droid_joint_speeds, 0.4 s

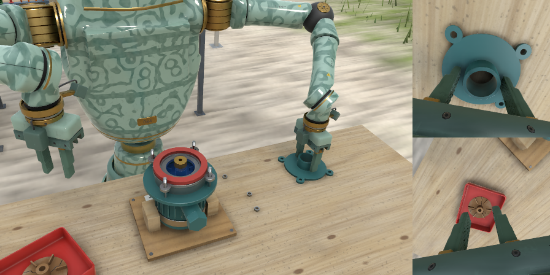R joints 117 53 -103 110 -113 108 -121, 458 -254 240, -1 0 -100, 61 79 -1, 36. L joints 94 76 -115 108 99 -73 -35, 399 416 25, 1 0 -100, 100 -1 1, 64. Torso joints 310. Base. Camera 1072 -221 720, -74 34 -58, 39 92 4

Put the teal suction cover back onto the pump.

[0.00, 0.00, 0.00, 0.00, 0.00, 0.00, 0.00, 0.67, 0.00, 0.00, 0.00, 0.00, 0.01, -0.01, -0.01, 0.90, 0.000, 0.000, 0.000, 0.000]
